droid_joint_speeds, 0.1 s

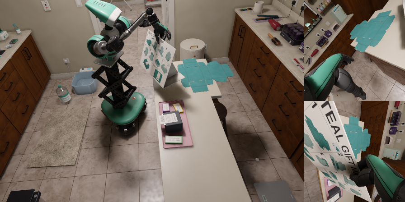R joints 122 23 -74 63 74 -104 -36, 597 -180 1248, 21 -67 -71, 53 69 -50, 0, tips 16 40 124, 21 52 126, 5 51 125, -12 50 122, -27 47 109. L joints 69 61 -37 125 63 -97 48, 477 226 1061, 0 0 -100, -100 0 0, 96, tips 15 12 123, 21 -106 124, 4 -106 125, -12 -107 122, -28 -104 102. Torso joints 231. Base. Camera 1136 -1511 2007, -32 65 -68, 93 37 -8

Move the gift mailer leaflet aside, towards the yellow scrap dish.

[0.00, 0.05, 0.01, 0.05, 0.01, 0.00, 0.00, 1.00, 0.000, 0.000, 0.000, 0.000, 0.000, 0.000, 0.000, 0.000, 0.000, 0.000, 0.000, 0.000, 0.000, 0.000, 0.000, 0.03, -0.03, -0.02, 0.02, -0.02, -0.04, 0.03, 0.00, 0.000, 0.000, 0.000, 0.000, 0.000, 0.000, 0.000, 0.000, 0.000, 0.000, 0.000, 0.000, 0.000, 0.000, 0.000, 0.000, 0.047, -0.154, 0.06]
